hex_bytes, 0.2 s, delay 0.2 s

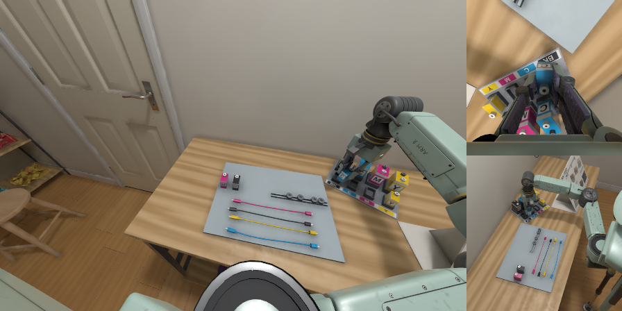R 426 435 380, -1 100 0, -38 0 93, 23. Base. Head 19 43. Camera 524, 0 68 73, 100 0 0

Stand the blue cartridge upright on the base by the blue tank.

75C77E8357FA80E62FE07800800800800800
